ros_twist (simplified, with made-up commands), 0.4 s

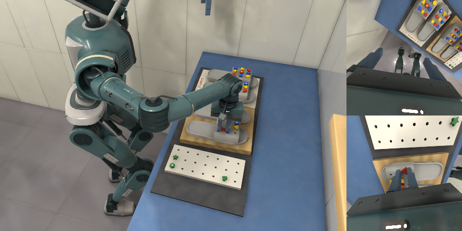R 490 -325 128, -2 0 -100, -98 20 2, 17. L 485 168 383, 0 0 -100, 0 -100 0, 110. Base. Camera 242 -1096 971, 5 71 -70, 100 -9 -1

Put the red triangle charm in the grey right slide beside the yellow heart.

right_twist: {linear: {x: 0.118, y: 0.018, z: -0.021}, angular: {x: 0.01, y: 0.00, z: -0.26}}
right_gripper: {position: 0.012}
left_twist: {linear: {x: 0.000, y: 0.000, z: 0.000}, angular: {x: 0.00, y: 0.00, z: 0.00}}
left_gripper: {position: 0.110}
cmd_vel: {linear: {x: 0.000, y: 0.000}, angular: {z: 0.000}}
